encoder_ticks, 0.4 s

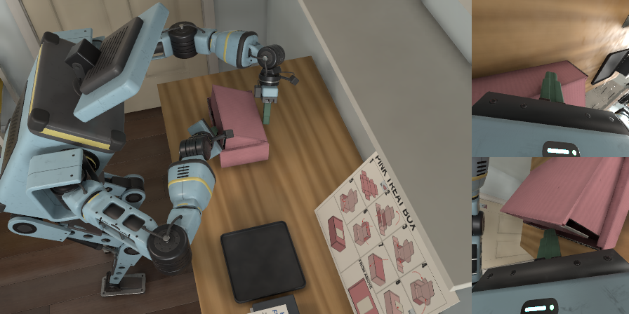R joints 129 48 -94 128 -104 34 -111, 475 -21 99, 29 77 -57, 45 -63 -63, 0. L joints 126 10 -83 47 -64 84 -149, 650 15 76, -15 -51 -85, -7 -85 52, 0. Torso joints 278. Base. Camera 447 -999 1271, 6 59 -80, 99 -13 -3
3516,2591,979,3501,862,2431,784,0,3482,2160,1103,2580,1315,3009,349,0,278,0,0,2048

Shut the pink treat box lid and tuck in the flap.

3517,2589,977,3499,864,2435,784,0,3533,2310,1118,2841,1300,2886,487,0,277,0,0,2048
